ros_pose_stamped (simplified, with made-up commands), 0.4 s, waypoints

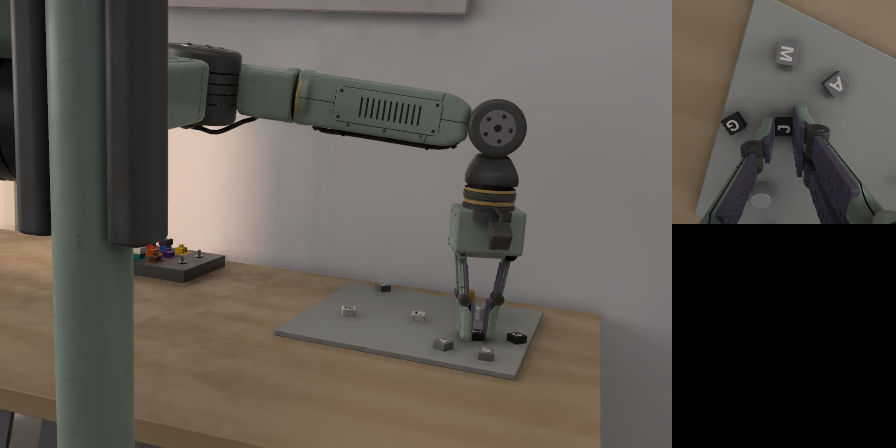R 677 -286 749, -1 0 -100, -33 95 0, 17. Base. Camera -241 -390 1027, 94 30 -18, 32 -95 6
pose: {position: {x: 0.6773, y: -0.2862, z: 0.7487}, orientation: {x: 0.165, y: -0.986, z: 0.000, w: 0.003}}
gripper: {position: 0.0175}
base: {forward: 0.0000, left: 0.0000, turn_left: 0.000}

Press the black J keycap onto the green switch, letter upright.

pose: {position: {x: 0.6773, y: -0.2862, z: 0.7558}, orientation: {x: 0.170, y: -0.986, z: 0.000, w: 0.003}}
gripper: {position: 0.0003}
base: {forward: -0.0003, left: -0.0001, turn_left: 0.000}
